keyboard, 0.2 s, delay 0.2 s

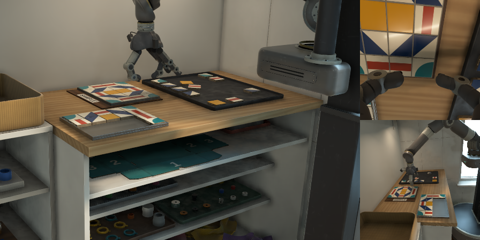R -103 426 1824, 3 100 1, 78 -3 63, 49, tips 0 -37 158, 30 124 157, 0 35 161, -30 125 157. Base. Camera 498, 1 30 95, 100 -4 0

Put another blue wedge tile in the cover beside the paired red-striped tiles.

> d22 f7 w44 k1
